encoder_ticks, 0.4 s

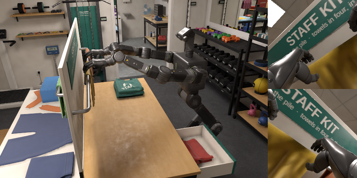R joints 108 -8 -75 19 41 -45 41, 788 -23 1311, 61 -1 -79, 79 -1 61, 52, tips 15 14 124, 21 80 125, 4 80 125, -13 81 121, -27 83 109. L joints 105 16 -73 40 50 -44 31, 795 186 1312, 62 -1 -79, -79 1 -62, 52, tips 15 -14 124, 21 -80 126, 4 -81 125, -12 -81 121, -27 -83 109. Torso joints 326. Base. Camera 780 1541 1837, -18 -88 -44, -98 22 -3
3273,1953,1196,2268,2519,1534,2512,52,15,14,124,21,80,125,4,80,125,-13,81,121,-27,83,109,3238,2235,1216,2502,2611,1546,2404,52,15,-14,124,21,-80,126,4,-81,125,-12,-81,121,-27,-83,109,326,0,0,2048

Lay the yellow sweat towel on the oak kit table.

3273,1953,1196,2268,2519,1534,2512,39,15,20,124,21,73,125,4,74,125,-13,74,121,-27,77,109,3238,2235,1216,2502,2611,1546,2404,39,15,-20,124,21,-72,126,4,-74,125,-12,-74,121,-28,-75,109,326,0,0,2048
